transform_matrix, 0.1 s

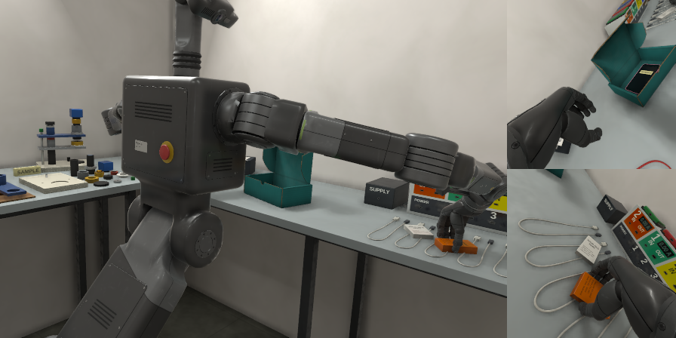R 522 -488 18, 0 1 -100, 74 68 0, 50, tips 16 13 124, 21 79 126, 4 78 126, -12 78 122, -27 75 109. L 517 383 176, 14 -10 -99, -81 55 -17, 32, tips 15 -23 125, 21 -70 126, 3 -70 125, -13 -70 122, -27 -72 109. Base. Camera -603 -760 395, 74 65 -19, 67 -74 5
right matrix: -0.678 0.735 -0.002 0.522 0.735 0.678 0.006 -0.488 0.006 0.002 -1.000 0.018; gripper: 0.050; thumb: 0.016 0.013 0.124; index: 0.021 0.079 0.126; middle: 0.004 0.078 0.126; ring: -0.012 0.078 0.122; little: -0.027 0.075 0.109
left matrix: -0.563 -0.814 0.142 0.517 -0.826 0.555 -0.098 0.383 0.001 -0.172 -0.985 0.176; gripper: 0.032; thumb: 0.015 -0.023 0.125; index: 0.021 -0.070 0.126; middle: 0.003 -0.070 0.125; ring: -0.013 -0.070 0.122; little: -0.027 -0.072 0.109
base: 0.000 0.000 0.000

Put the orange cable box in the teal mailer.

right gripper: 0.035; thumb: 0.015 0.025 0.123; index: 0.021 0.073 0.125; middle: 0.004 0.073 0.124; ring: -0.012 0.076 0.122
left little: -0.027 -0.073 0.109
